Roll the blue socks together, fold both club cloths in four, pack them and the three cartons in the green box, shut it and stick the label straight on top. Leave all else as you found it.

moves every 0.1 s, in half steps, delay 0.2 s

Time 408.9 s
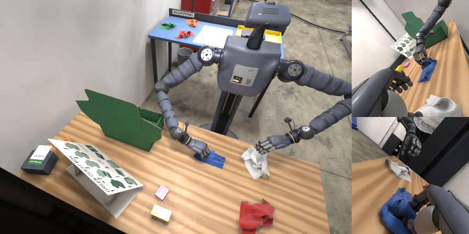C550 R549734380539591484584458466008t515533625i521557626m504556626r487550622l473550610e482681464 L626712378458591492589542516056t515488624i521417625m504417625r487417622l472416609e731645416

R502476499511498528500
R504474499512498530500
R504476499512500530500m500497499l500499500
R504482499512500530500e499462456
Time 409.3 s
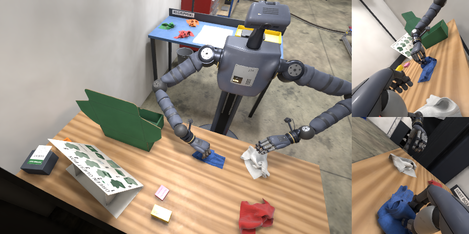C550 R549730380520598492591479464009t516532625i522556626m504555626r487548622l473550610e479673458 L626712378458591492589542516056t515488624i521417625m504417625r487417622l472416609e731645416

R504486499512500532500
R504488499512500532500r500499500
R506490498514500529500
R504490499514500529500
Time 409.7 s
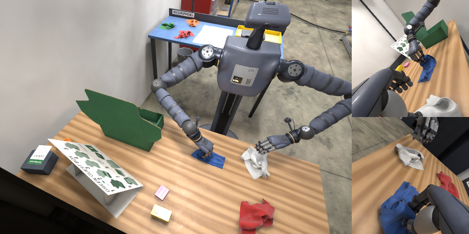C550 R549727380496600501593504463008t515532626i522556626m504554626r487548622l473549610e480666448 L626712378458591492589542516056t515488624i521417625m504417625r487417622l472416609e731645416

R504490499512500532500
R506490498512500532500
R506492498512500532500
R503492497512500530500
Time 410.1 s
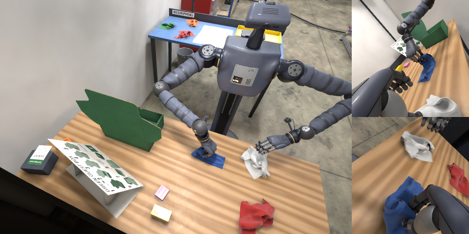C550 R549725381473596511589529465008t515532626i522556626m504554626r487548622l473549610e485662438 L626712378458591492589542516056t515488624i521417625m504417625r487417622l472416609e731645416

R504492499512500530500
R504496499512500532500
R506500498512500532500
R508504498512500530500
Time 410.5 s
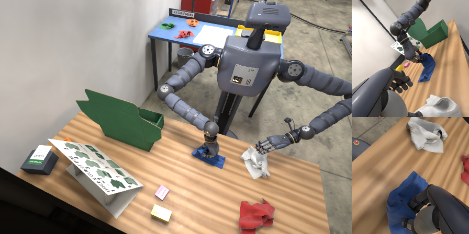C550 R549723380451585520579552468008t515532626i522556626m504554626r487548622l473549610e493659427 L626712378458591492589542516056t515488624i521417625m504417625r487417622l472416609e731645416

R508504498512500530500
R506504498512500532500
R506506498512500532500e554490459
R506506498512500530500
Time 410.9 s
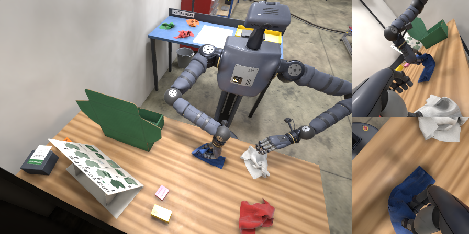C550 R549723380435572526566570473008t515532625i522555626m504554626r487548622l473549610e501658420 L626712378458591492589542516056t515488624i521417625m504417625r487417622l472416609e731645416

R506504498512500530500
R504506501512500530500
R504506499512500530500
R506508498512498530500
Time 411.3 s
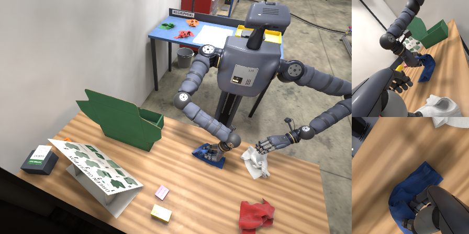C550 R550724380419549533545587481008t516532625i522555626m504554626r487548622l473549610e516657411 L626712378458591492589542516056t515488624i521417625m504417625r487417622l472416609e731645416

R510512497511498528500
R513516496508500518500
R514518498503500510500
R510516499
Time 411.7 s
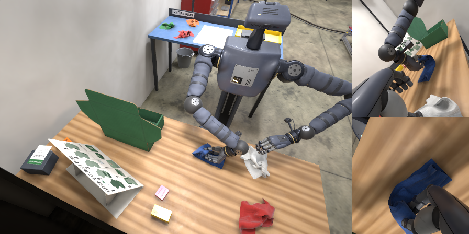C550 R551726379412530536527596489008t516532625i522555626m504554626r487548622l473549610e529660407 L626712378458591492589542516056t515488624i521417625m504417625r487417622l472416609e731645416

R508510498501500502500
R504506499
R502502499
hold
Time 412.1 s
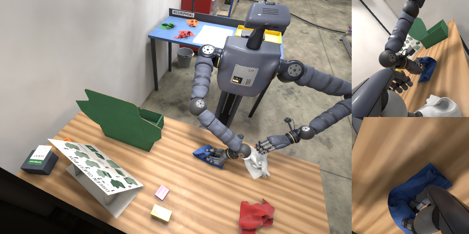C550 R553728379411527536525596490008t516532625i522555626m504554626r487548622l473549610e533662407 L626712378458591492589542516056t515488624i521417625m504417625r487417622l472416609e731645416

hold
R504502499498500492500
R510504497495500485500
R511504496493500483500
R510504499493500485500
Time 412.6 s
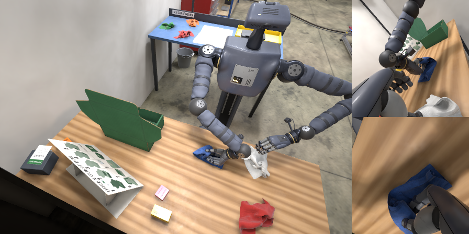C550 R554729379412531536529595488008t516532625i522555626m504554626r487548622l473549610e531661407 L626712378458591492589542516056t515488624i521417625m504417625r487417622l472416609e731645416

R508502498496500489500
R502500499499500496500
hold
hold
